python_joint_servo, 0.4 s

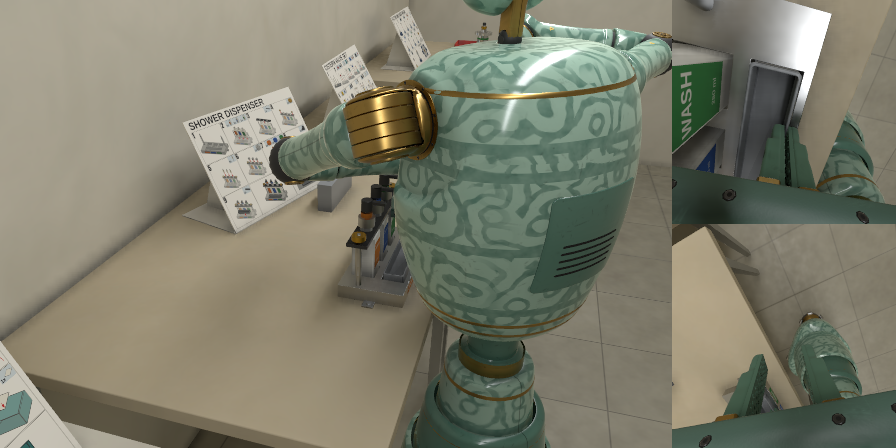R joints 99 77 -86 128 -124 117 72, 355 -335 270, 1 0 -100, -86 -51 -1, 37. L joints 69 8 -100 106 93 -102 -94, 294 -30 48, 0 -1 -100, -74 -67 1, 2. Torso joints 380. Base. Camera -695 759 730, 77 -45 -45, -50 -86 0
right.servo_j([1.726, 1.348, -1.502, 2.233, -2.169, 2.036, 1.248])
right.gripper.move(0.037)
left.servo_j([1.198, 0.138, -1.750, 1.856, 1.618, -1.780, -1.645])
left.gripper.move(0.002)
torso.move(0.380)
base.move(0.000, 0.000, 0.000)

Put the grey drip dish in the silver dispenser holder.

right.servo_j([1.726, 1.347, -1.502, 2.231, -2.169, 2.036, 1.247])
left.servo_j([1.180, 0.138, -1.756, 1.838, 1.594, -1.768, -1.661])
left.gripper.move(0.000)
